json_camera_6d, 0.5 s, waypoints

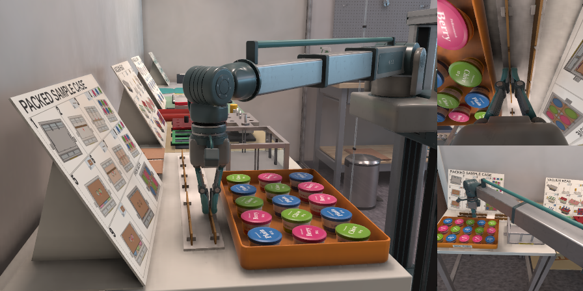R -18 114 790, 0 97 24, -99 3 -11, 2. Camera 328, 0 -97 -24
{"arm": {"position": [-0.018, 0.114, 0.790], "rotation": [0.109, 0.236, -0.966, -0.994, 0.026, -0.106], "gripper": 0.002}}

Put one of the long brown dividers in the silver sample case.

{"arm": {"position": [-0.009, 0.032, 0.804], "rotation": [0.108, 0.235, -0.966, -0.994, 0.025, -0.105], "gripper": 0.000}}
